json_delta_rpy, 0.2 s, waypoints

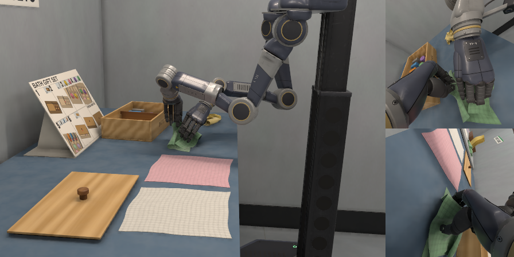R 413 22 31, 45 -2 -89, 15 99 5, 59, tips 15 8 125, 21 83 125, 4 82 126, -12 82 121, -27 83 111. L 465 15 84, -5 -5 -100, -1 100 -5, 0, tips 15 -40 124, 22 -51 126, 4 -52 125, -12 -47 122, -28 -49 109. Base. Camera 262 1563 475, 9 -96 -26, -100 -10 2

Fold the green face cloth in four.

{"right": {"position": {"x": 0.0, "y": -0.1, "z": 0.0}, "rotation": {"roll": 0.1, "pitch": 0.0, "yaw": 0.5}, "grip": 0.53, "thumb": {"thumb_x": 0.0, "thumb_y": 4.0, "thumb_z": 0.0}, "index": {"index_x": 0.0, "index_y": -5.1, "index_z": 0.0}, "middle": {"middle_x": 0.0, "middle_y": -5.0, "middle_z": 0.0}, "ring": {"ring_x": 0.0, "ring_y": -5.1, "ring_z": 0.0}, "little": {"little_x": -0.7, "little_y": 7.0, "little_z": -1.8}}, "left": {"position": {"x": 0.1, "y": -0.2, "z": 0.0}, "thumb": {"thumb_x": 4.9, "thumb_y": -35.0, "thumb_z": -18.9}, "index": {"index_x": -3.4, "index_y": 22.3, "index_z": -10.7}, "middle": {"middle_x": 0.6, "middle_y": 9.5, "middle_z": -4.9}, "ring": {"ring_x": 0.0, "ring_y": 0.1, "ring_z": 0.0}, "little": {"little_x": 0.0, "little_y": 0.1, "little_z": 0.0}}, "base": {"forward": 0.0, "left": -0.2, "turn_left": 0.0}}
